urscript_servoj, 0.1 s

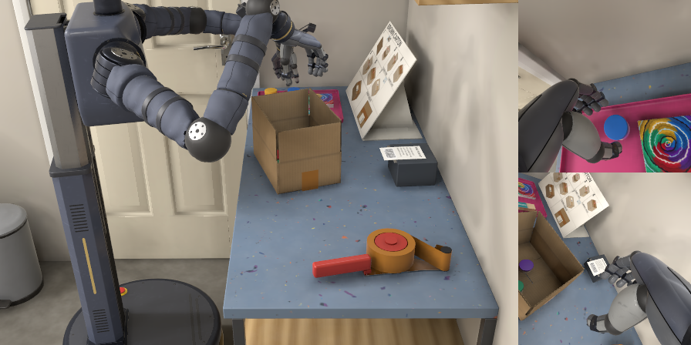R joints 66 55 -28 115 79 -94 17, 502 -249 362, 8 4 -100, 87 49 9, 60, tips 15 9 125, 21 84 125, 4 84 125, -12 85 121, -27 87 109. L joints 70 51 -76 73 48 -90 125, 622 459 88, 23 -11 -97, 14 -98 14, 58, tips 15 -10 124, 21 -84 125, 4 -83 125, -13 -84 121, -28 -86 109. Torso joints 735. Base. Camera 209 -1649 889, 11 87 -49, 99 -15 -4
servoj([1.1509, 0.9644, -0.4826, 2.0031, 1.3792, -1.6418, 0.3017]) # right
rq_move(96) # right
set_thumb([0.015, 0.009, 0.125]) # right
set_index([0.021, 0.084, 0.125]) # right
set_middle([0.004, 0.084, 0.125]) # right
set_ring([-0.012, 0.085, 0.121]) # right
set_little([-0.027, 0.087, 0.109]) # right
servoj([1.2172, 0.8824, -1.3230, 1.2668, 0.8372, -1.5793, 2.1824]) # left
rq_move(100) # left
set_thumb([0.015, -0.010, 0.124]) # left
set_index([0.021, -0.084, 0.125]) # left
set_middle([0.004, -0.083, 0.125]) # left
set_ring([-0.013, -0.084, 0.121]) # left
set_little([-0.028, -0.086, 0.109]) # left
set_torso([0.735])
set_base([0.000, 0.000, 0.0000])

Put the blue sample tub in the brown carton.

servoj([1.1520, 0.9631, -0.4836, 2.0016, 1.3785, -1.6424, 0.3015]) # right
set_middle([0.004, 0.084, 0.126]) # right
set_ring([-0.012, 0.084, 0.121]) # right
servoj([1.2097, 0.8767, -1.3250, 1.2576, 0.8313, -1.5690, 2.1823]) # left
rq_move(99) # left
set_base([0.000, 0.000, -0.0002])
